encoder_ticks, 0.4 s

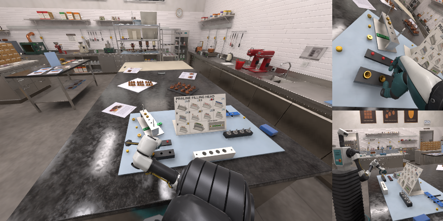R joints -9 23 127 -12 -104 67, 328 -392 76, 0 0 -100, 42 -91 0, 21, tips 17 22 106, 17 72 107, 6 44 74, -10 40 66, -21 39 60. Torso joints 445. Base. Head -58 34. Camera 37 -80 666, 43 -70 -57, -85 -53 0
1949,2311,3495,1906,863,2808,21,17,22,106,17,72,107,6,44,74,-10,40,66,-21,39,60,445,0,0,2048,1385,2438

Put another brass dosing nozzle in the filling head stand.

1931,2290,3458,1886,916,2814,21,16,22,107,17,71,108,6,44,74,-10,40,66,-21,39,59,445,0,0,2048,1386,2438
